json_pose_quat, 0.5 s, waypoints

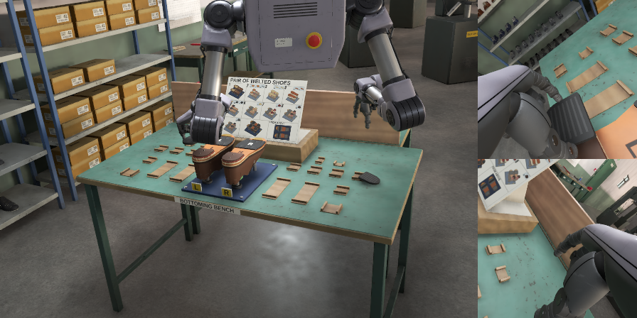R 307 -292 220, 16 -1 -99, 97 18 16, 55, tips 15 -1 124, 25 94 125, 5 43 74, -11 40 66, -27 38 59. L 272 403 195, 0 1 -100, -38 -92 -1, 43, tips 15 -6 124, 24 -84 126, 5 -44 66, -12 -41 59, -28 -39 53. Base. Camera -1436 105 837, 91 6 -40, 3 -100 -7
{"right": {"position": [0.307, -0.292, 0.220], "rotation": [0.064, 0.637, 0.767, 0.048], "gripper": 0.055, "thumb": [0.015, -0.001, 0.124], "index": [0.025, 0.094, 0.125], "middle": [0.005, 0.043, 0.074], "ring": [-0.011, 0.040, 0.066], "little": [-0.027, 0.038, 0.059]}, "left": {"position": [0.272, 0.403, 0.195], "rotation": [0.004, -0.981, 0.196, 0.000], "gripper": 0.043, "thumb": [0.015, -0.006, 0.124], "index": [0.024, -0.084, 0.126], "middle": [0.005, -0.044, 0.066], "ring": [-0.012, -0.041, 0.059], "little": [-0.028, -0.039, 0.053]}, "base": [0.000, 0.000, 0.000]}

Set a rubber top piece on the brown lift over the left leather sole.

{"right": {"position": [0.307, -0.290, 0.220], "rotation": [0.064, 0.637, 0.767, 0.049], "gripper": 0.056, "thumb": [0.015, -0.002, 0.124], "index": [0.025, 0.095, 0.125], "little": [-0.027, 0.037, 0.059]}, "left": {"position": [0.273, 0.405, 0.195], "rotation": [0.006, -0.981, 0.196, 0.001], "gripper": 0.028, "thumb": [0.016, -0.012, 0.124], "index": [0.024, -0.079, 0.126], "ring": [-0.011, -0.041, 0.059], "little": [-0.027, -0.039, 0.053]}, "base": [0.001, -0.057, 0.081]}
